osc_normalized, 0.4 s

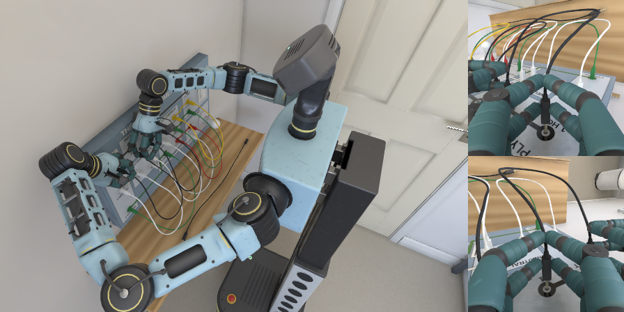R 478 119 369, -2 44 -90, 3 90 44, 0, tips 19 -8 130, 19 6 131, -19 13 131, -19 -12 131. L 481 205 367, -3 -59 -81, 2 81 -59, 0, tips 19 2 132, 19 -8 132, -19 -12 130, -19 11 130. Base. Camera 2 545 1016, 26 -62 -74, -90 -43 5

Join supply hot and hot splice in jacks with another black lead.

[0.027, -0.008, 0.023, -0.004, -0.113, -0.056, 1.00, 0.000, 0.000, 0.000, 0.000, 0.000, 0.000, 0.000, 0.000, 0.000, 0.000, 0.000, 0.000, 0.025, 0.012, 0.030, -0.005, -0.113, 0.066, 1.00, 0.000, 0.000, 0.000, 0.000, 0.000, 0.000, 0.000, 0.000, 0.000, 0.000, 0.000, 0.000, 0.000, 0.000, 0.000]
